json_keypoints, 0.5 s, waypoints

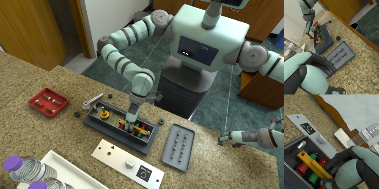R 604 -75 62, 5 1 -100, 99 10 5, 17, tips 13 25 104, 20 54 106, 5 54 105. L 489 282 112, 1 0 -100, -29 96 0, 34, tips 13 -16 105, 20 -62 105, 5 -63 105. Base. Camera 852 72 646, -56 -27 -79, -52 85 8
{"right": {"points": [598.7, -76.1, 182.3, 586.2, -76.8, 61.6, 622.6, -73.2, 63.3], "thumb": [12.6, 24.9, 104.2], "index": [20.1, 54.0, 105.7], "middle": [5.1, 54.2, 105.1]}, "left": {"points": [488.1, 281.7, 231.7, 480.8, 307.4, 111.6, 496.7, 255.9, 111.7], "thumb": [12.7, -16.0, 104.8], "index": [19.8, -62.3, 104.9], "middle": [5.5, -62.7, 104.9]}, "base": [0.0, 0.0, 0.000]}

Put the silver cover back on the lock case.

{"right": {"points": [615.6, -68.0, 213.4, 598.7, -69.0, 92.5, 642.4, -64.7, 94.4], "thumb": [12.6, 20.8, 104.2], "index": [20.1, 57.8, 104.8], "middle": [5.1, 57.9, 105.1]}, "left": {"points": [488.0, 281.6, 231.7, 480.8, 307.3, 111.7, 496.6, 255.8, 111.8], "thumb": [12.6, -16.0, 104.8], "index": [19.8, -62.8, 104.6], "middle": [5.5, -62.0, 105.3]}, "base": [0.1, -0.1, 0.000]}
